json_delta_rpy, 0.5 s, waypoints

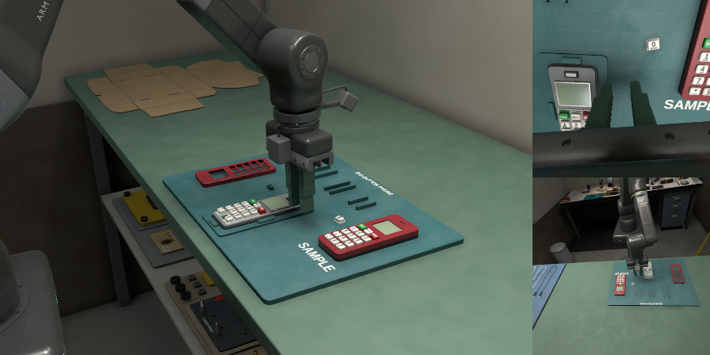R 550 109 43, 0 1 -100, 21 -98 -1, 20. Base. Camera 197 -777 507, 29 87 -40, 94 -35 -6

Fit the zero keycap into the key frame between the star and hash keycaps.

{"arm": {"position": {"x": 50.9, "y": -29.5, "z": -14.0}, "rotation": {"roll": -0.2, "pitch": 0.1, "yaw": 4.3}}, "base": {"forward": -0.5, "left": -0.4, "turn_left": 0.0}}
